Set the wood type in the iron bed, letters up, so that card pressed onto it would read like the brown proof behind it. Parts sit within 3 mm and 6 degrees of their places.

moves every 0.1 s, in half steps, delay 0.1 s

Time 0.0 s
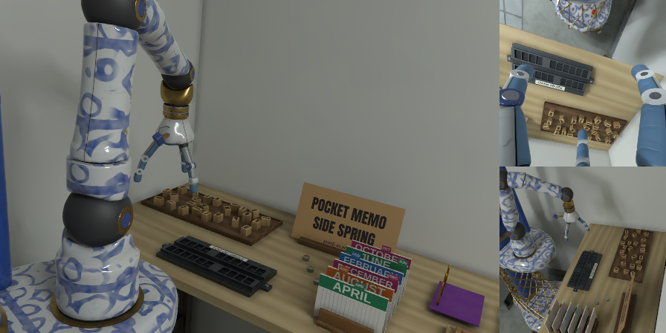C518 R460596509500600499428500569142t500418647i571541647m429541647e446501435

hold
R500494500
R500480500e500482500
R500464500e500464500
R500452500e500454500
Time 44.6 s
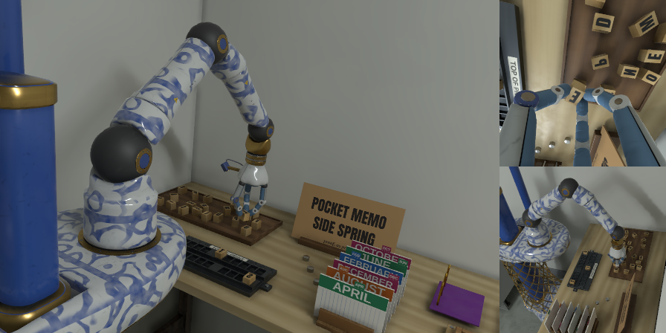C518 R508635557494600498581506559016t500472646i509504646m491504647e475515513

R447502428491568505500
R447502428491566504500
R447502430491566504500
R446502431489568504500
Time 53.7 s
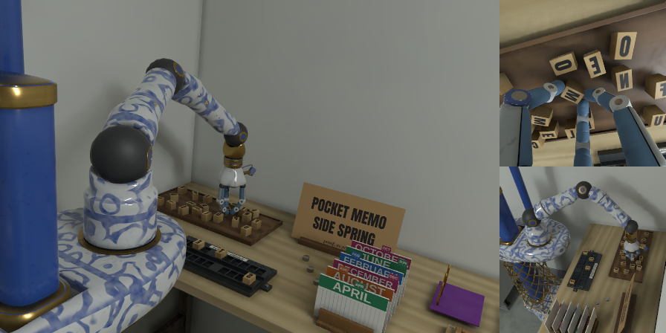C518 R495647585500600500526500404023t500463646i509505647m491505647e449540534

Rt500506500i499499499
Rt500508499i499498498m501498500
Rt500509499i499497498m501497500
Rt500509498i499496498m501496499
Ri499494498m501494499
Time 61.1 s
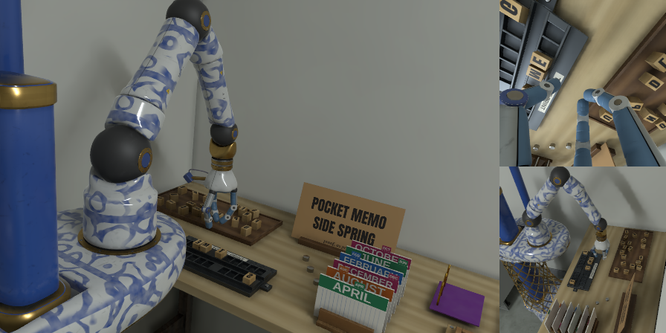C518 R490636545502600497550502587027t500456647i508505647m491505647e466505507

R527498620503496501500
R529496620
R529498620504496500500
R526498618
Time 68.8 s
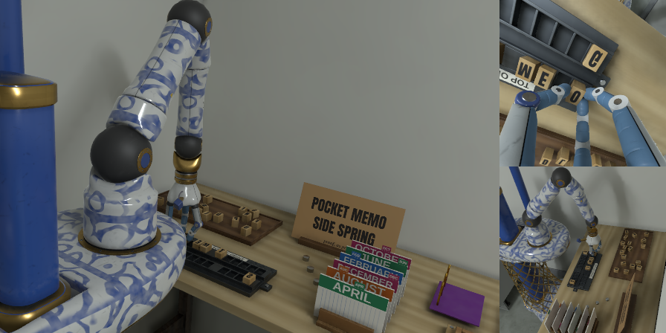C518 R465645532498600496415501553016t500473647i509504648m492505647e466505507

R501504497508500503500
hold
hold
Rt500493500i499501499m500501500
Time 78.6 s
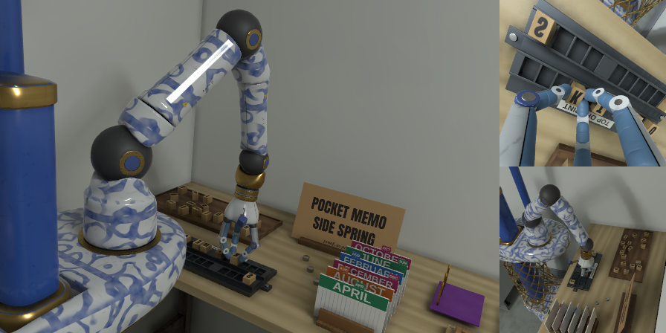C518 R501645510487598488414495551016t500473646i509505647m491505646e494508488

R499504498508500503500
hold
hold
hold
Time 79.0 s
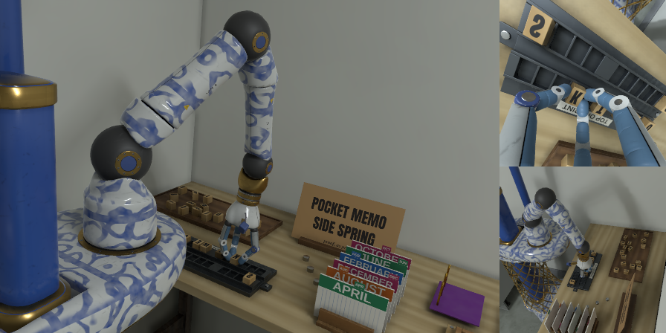C518 R501646510484599494414489550016t500473646i509505647m491505646e498509484

hold
Rt500492500i500500499m501499501
Rt500493500i500499499m503498500
Rt500494499i500499499m504498500
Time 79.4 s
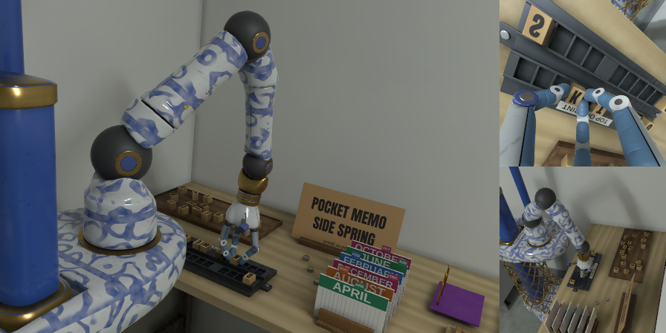C518 R501646510484599494414489550018t500470646i508505647m491505646e498509484

Rt500495500m501500500
Rt500498500m499501500
Rt500500501i500501501m497502501
Rm498501500
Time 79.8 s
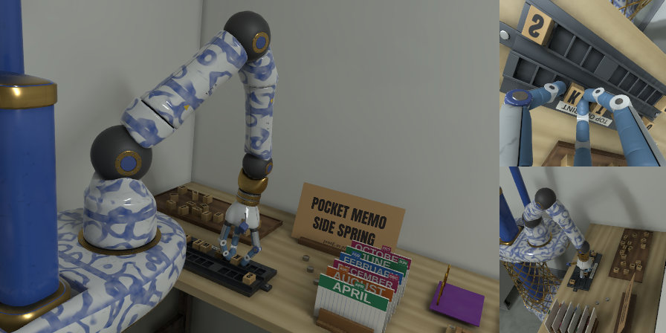C518 R501646510484599494414489550020t500464646i508504646m492504646e498509484

Rm499500500
Rt500499500
Rt500499500
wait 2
R498496501
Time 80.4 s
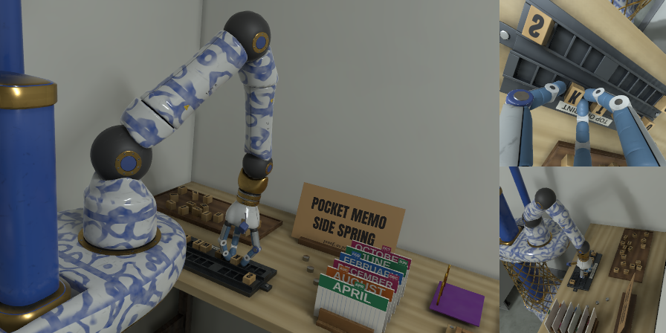C518 R501646510484599494414489550022t500464647i509505647m491505647e498509484

R496492501
R496480501
R498466507500504500500
R501456536499520496500
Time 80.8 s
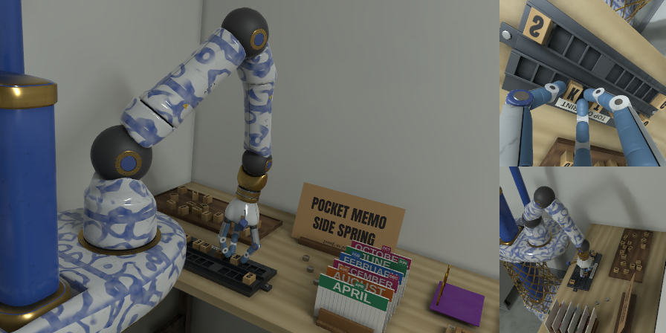C518 R501643510484599494414489551022t500464647i509505647m491505647e497507483

R506458571495538493500
R508474600495550493500
R511488612495554493500
R510496616497556493500
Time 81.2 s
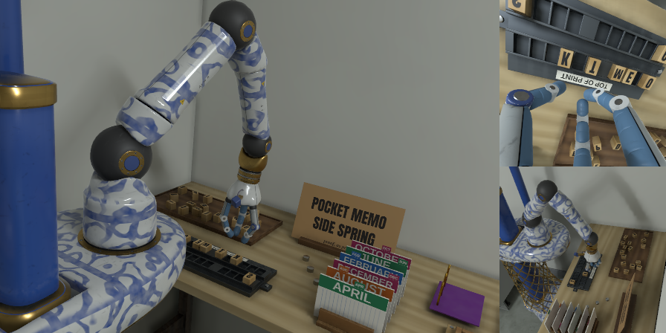C518 R502636526487599495432494573022t500464647i509505647m491505647e490504488

R509498617496556491500
R510498616499554492500
R510498616499554492500
R510498616499556492500
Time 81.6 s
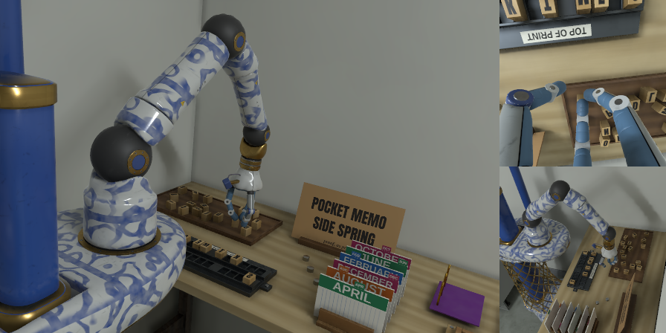C518 R504635550491600497465500594022t500464647i509505647m491505647e485511502

R510498616501556491500
R510498616501556491500
R512498613502554493500
R511502612503552492500
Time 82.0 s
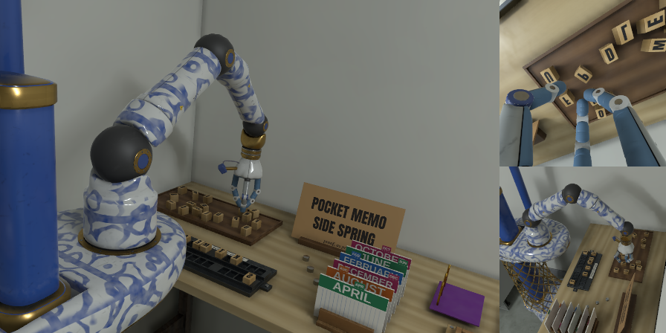C518 R506635575496600498505503600022t500464647i509505647m491505647e480522516

R510506603503550492500
R508512576502540495500
R505518545503526497500
R505512519503512497500
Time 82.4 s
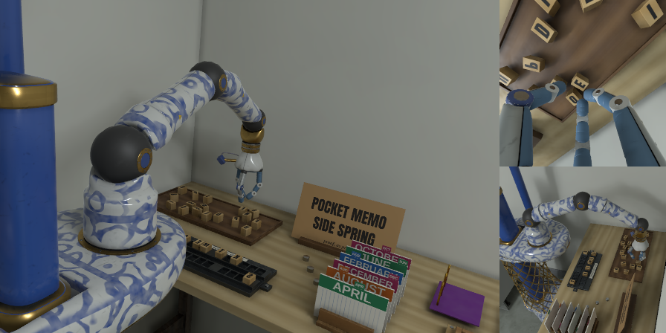C518 R508637594499600499537502593022t500464647i509505647m491505647e476539527

hold
hold
R502500499
Rt500492500
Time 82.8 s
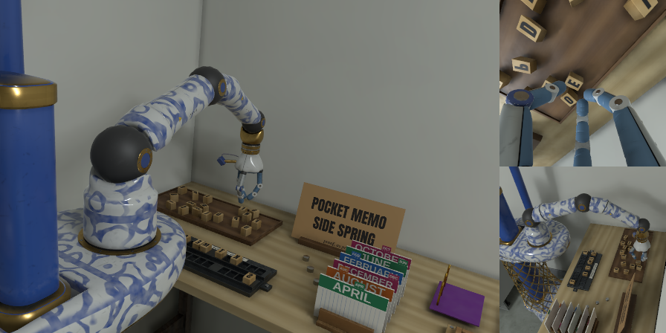C518 R508638595500600500539500592022t500464647i509505647m491505647e476542528

hold
hold
Rt500498500
hold
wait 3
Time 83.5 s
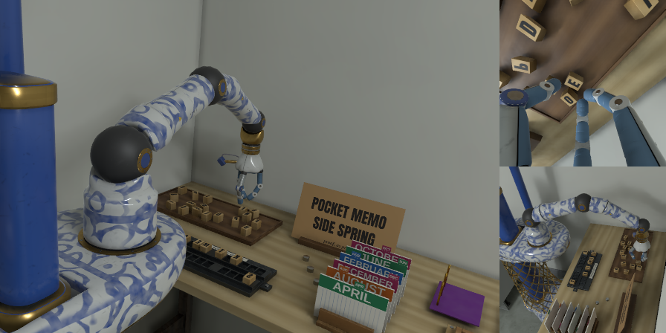C518 R508638595500600500539500592027t500457647i509505647m491505647e476542528

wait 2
R500512500
R500522500501502502500
R501528502
R502528499
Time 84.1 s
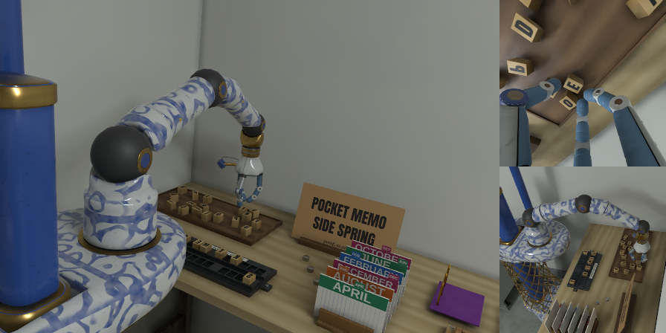C518 R508641595500600500540500592027t500457647i509505647m491505647e476543528

R500526500
R500522500
R500514500
R500508500
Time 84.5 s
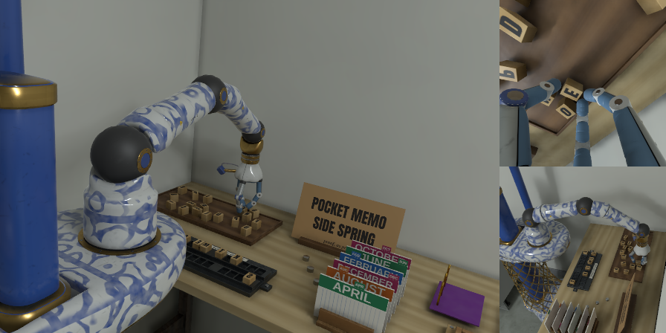C518 R508646595500600500540500592027t500457647i509505647m491505647e477547529

hold
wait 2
Rt500509500
hold
hold
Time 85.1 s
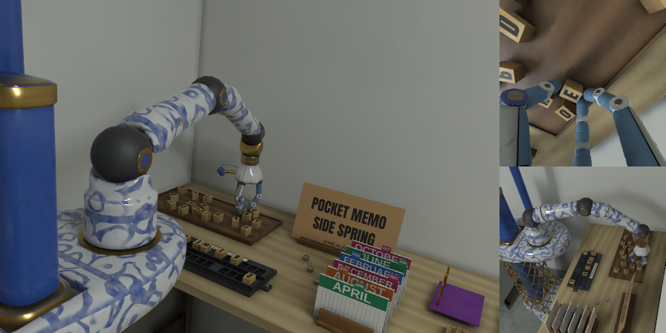C518 R508647595500600500540500592025t500459647i509505647m491505647e477548529

Rt500505500m501500500
Rt500507499i500498499
Rt500508499m501499500
Rt500509497i500496498m502497499
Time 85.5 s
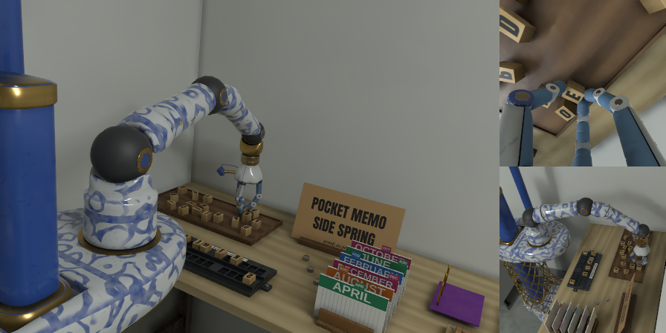C518 R508647595500600500540500592022t500465647i509506647m491506647e477547529

Ri500495498m501495499
Ri499494497m501494498
hold
hold
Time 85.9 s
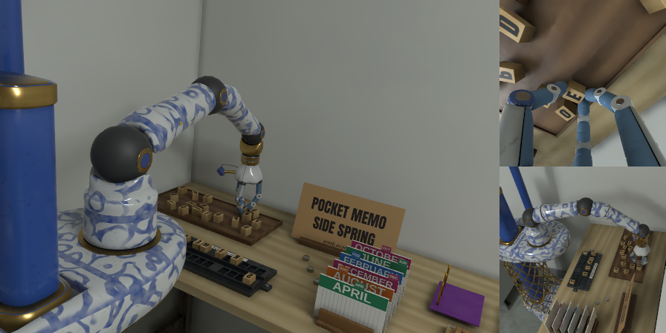C518 R508647595500600500540500592021t500467646i509506646m492506647e477547529

hold
R500484500
R500464496
R499444475
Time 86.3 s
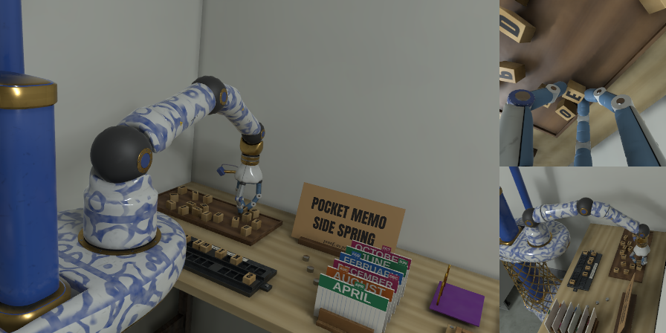C518 R508646595500600500540500592021t500466646i509506646m492506647e477547529

R496438450499502503500
R493456421498504505500e492408462
R491482398498506507500
R490498386497506508500
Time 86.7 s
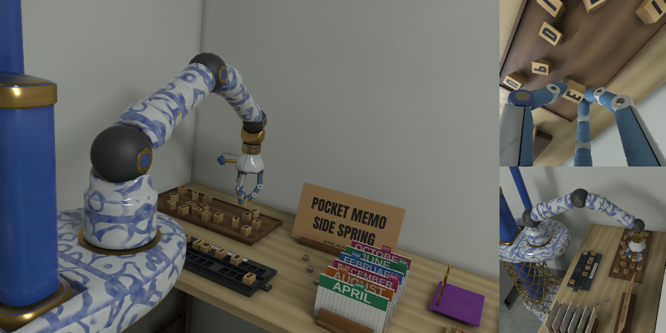C518 R507635586498600500541500591021t500466646i509506646m492506647e476531523

R491502381496506506500
R491502381496506506500
R489502382497506508500
R489502382497504508500
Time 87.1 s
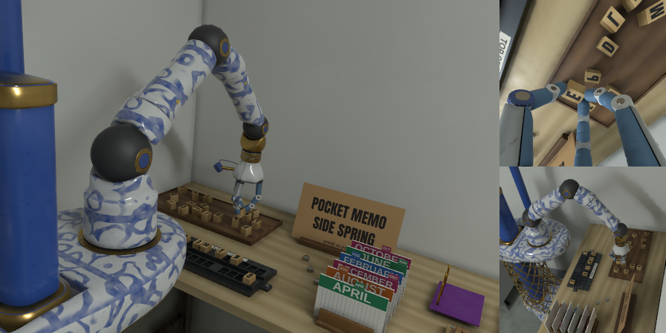C518 R505635562494600499545503589021t500466646i509506646m492506647e477516513

R491504383497504508500
R491504383496506506500
R490504384496506506500
R489506388496504506500
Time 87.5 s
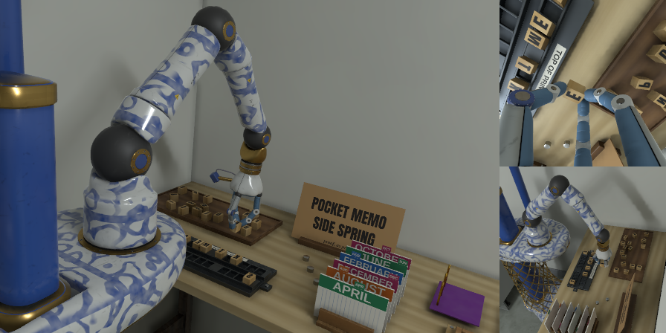C518 R503636537489599499548506587021t500466646i509506646m492506647e480507501

R491512398497504508500
R495520427
R499522458497502503500
R497516482
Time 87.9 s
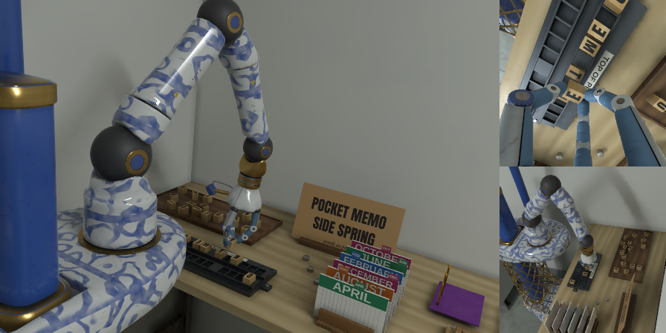C518 R501638517485599498551509586021t500466646i509506646m492506647e484503493

hold
R500500500
hold
hold
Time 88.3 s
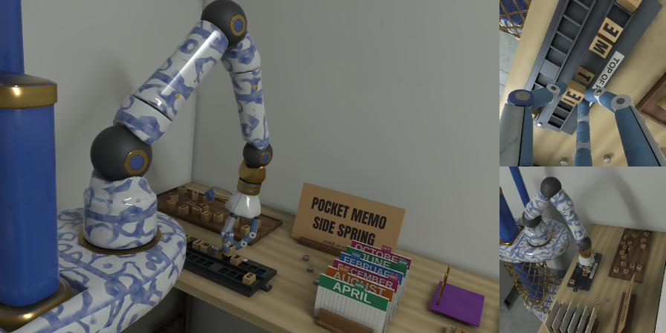C518 R501640514485599497551511585021t500466646i509506646m492506647e485504493

hold
R499506503
R497512503497500499500
R499516503
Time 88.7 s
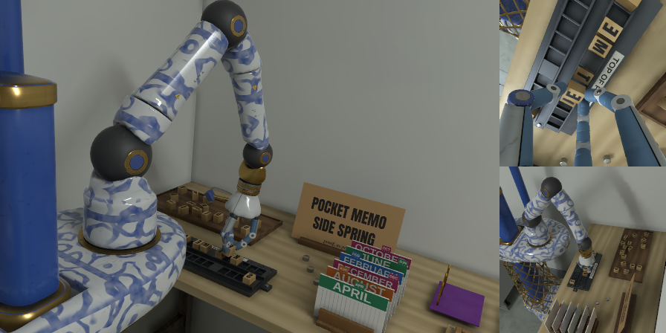C518 R501641515485599497551511585021t500466646i509506646m492506647e485504493

R500514500
R501512497
R500508500
R503504503
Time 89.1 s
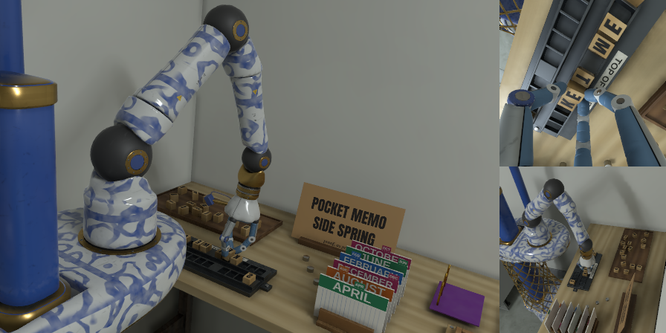C518 R501644515485599496551512585021t500466646i509506646m492506647e486506495

R507500502
R504502500502500493500
R498504501501500487500
R494504500502500482500
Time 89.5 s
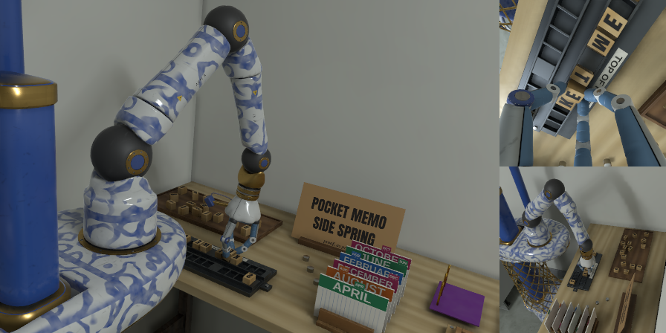C518 R502644515488599496551510585021t500466647i509505646m492505646e486507496

R492504501502500478500
R492506501501500480500
R494506502501500485500
hold
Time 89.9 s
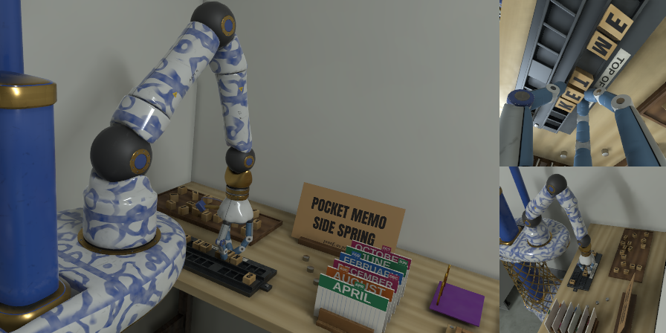C518 R500645515501600497552502585021t500466647i509505646m492505646e480505500

hold
hold
Rt500491500i498499501m499500500
Ri496498500m499499501
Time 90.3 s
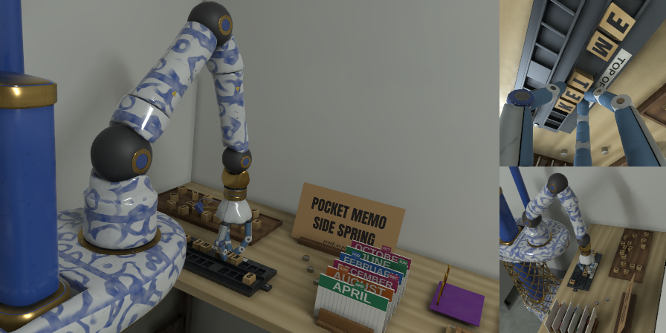C518 R500646515504600497552501585021t500465647i509505646m492505646e478506501

Rt500491500i496499500m498499501
Rt500493499i499500500m499500500
Rt500498500i501501501m501500500
Rt500501500i502501500
